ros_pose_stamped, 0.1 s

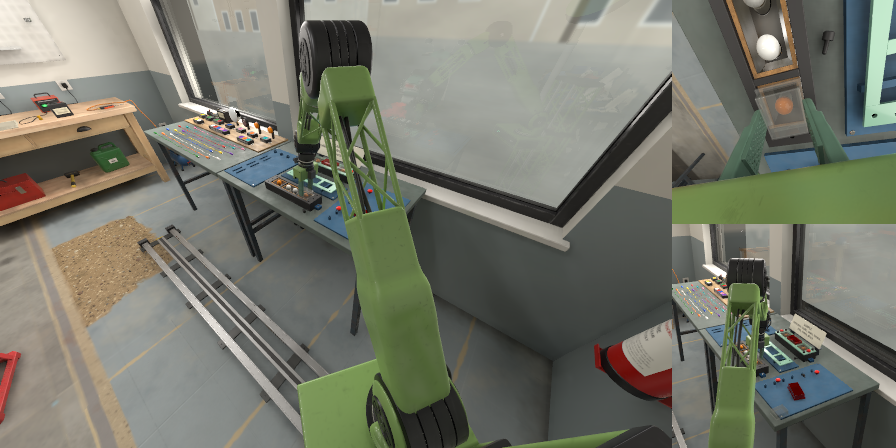R 907 66 877, 1 10 -99, 59 -81 -8, 46. Base. Head -16 42. Camera 21 172 1474, 71 -20 -67, -28 -96 0
pose: {position: {x: 0.9065, y: 0.0660, z: 0.8774}, orientation: {x: -0.950, y: -0.309, z: -0.020, w: 0.047}}
gripper: {position: 0.0464}
base: {forward: 0.0000, left: 0.0000, turn_left: 0.000}
head: {pan: -0.279, tilt: 0.735}

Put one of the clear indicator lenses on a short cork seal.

pose: {position: {x: 0.9063, y: 0.0663, z: 0.8745}, orientation: {x: -0.952, y: -0.307, z: -0.011, w: 0.016}}
gripper: {position: 0.0366}
